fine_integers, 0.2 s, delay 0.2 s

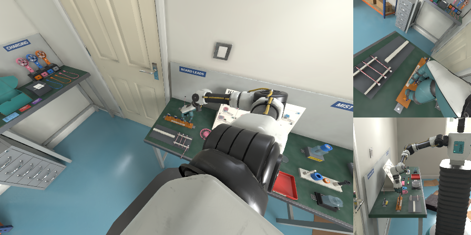R 314 -472 878, -20 11 -97, 88 46 -13, 6, tips 15 32 125, 16 62 126, 6 43 74, -10 40 66, -22 39 59. Base. Head -48 52. Camera 40 -63 1540, 41 -45 -79, -74 -67 0
31353,-47187,87823,-15267,-24766,187,593,1516,3157,12452,1582,6176,12604,648,4324,7371,-1000,4021,6572,-2168,3935,5931,0,0,0,-8376,9076

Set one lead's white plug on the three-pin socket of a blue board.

31572,-44904,88017,-15978,-26800,3138,114,1515,3356,12403,1598,5615,12463,643,4346,7335,-1007,4022,6500,-2119,3928,5875,-4,7,0,-8371,9076
